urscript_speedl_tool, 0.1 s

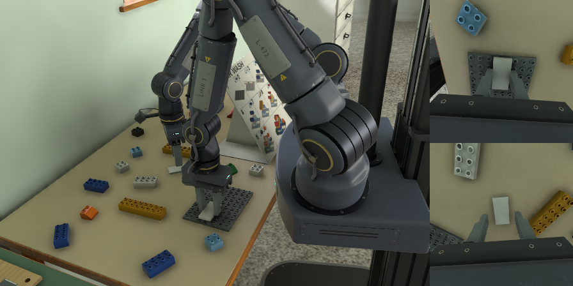R -155 593 977, 0 100 0, -25 0 97, 48. L -56 608 753, 0 100 0, -89 0 45, 31. Base. Camera 639, -4 49 87, 100 7 0

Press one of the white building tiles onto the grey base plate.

speedl(in_tool([0.000, 0.000, 0.000, 0.00, 0.00, 0.00]), a=5) # right
rq_move(143) # right
speedl(in_tool([0.004, 0.000, 0.029, 0.00, 0.00, 0.00]), a=5) # left
rq_move(254) # left
set_base([0.000, 0.000, 0.00])
